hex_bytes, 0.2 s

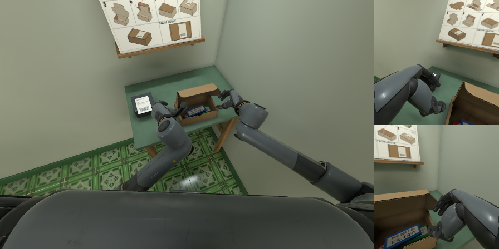R 164 496 439, -49 79 37, 36 -20 91, 36, tips 16 21 123, 26 73 124, 6 73 125, -13 40 66. L -79 467 375, 29 69 66, 88 9 -47, 36, tips 16 -20 124, 26 -73 125, 6 -73 124, -13 -40 67. Base. Head 2 58. Camera 1446, 0 85 53, 100 0 0

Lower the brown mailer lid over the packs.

8059107A47AF92993C9FF8008008008008008008008008008008008008647F584E8F38DB6C39F2800800800800800800800800800800800800800800800800800
